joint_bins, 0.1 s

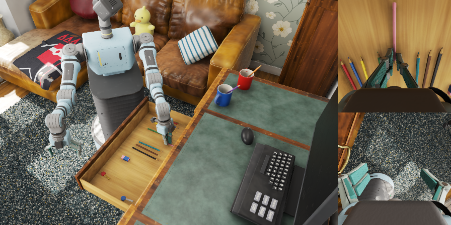R joints 69 11 45 0 -112 0, 552 -319 66, 3 -7 -100, -17 -98 7, 120. L joints 71 -4 30 -5 -98 44, 580 188 21, 6 6 -100, 65 -76 0, 7. Torso joints 76. Camera 1423 -44 1139, -67 19 -72, 28 96 0

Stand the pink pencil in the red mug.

128 128 128 128 128 128 255 129 131 126 135 129 127 51 128
